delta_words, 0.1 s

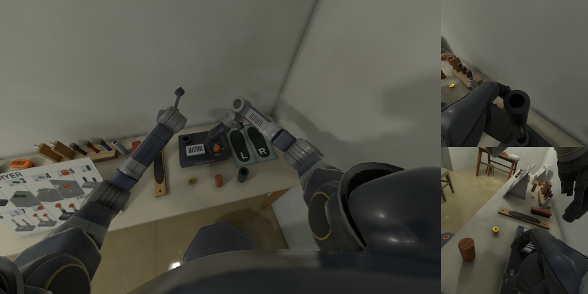R -15 608 395, 3 95 -32, -99 0 -12, 50, tips 14 14 124, 24 79 125, 6 79 125, -10 40 66, -21 40 59. L -211 503 495, 20 82 53, 94 0 -35, 41, tips 15 -18 124, 24 -73 125, 6 -74 125, -10 -43 56, -22 -42 51. Base. Camera 744, 0 83 56, 100 0 0

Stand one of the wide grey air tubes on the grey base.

R right 2 up 6 near 14 tipnear 7 cw 5t500499500i500501500m500500500r500500499l500500500 L right 9 down 49 away 5 ccw 1 close 15t502479495i499511498m500511497r500500500l501500500 B500500500
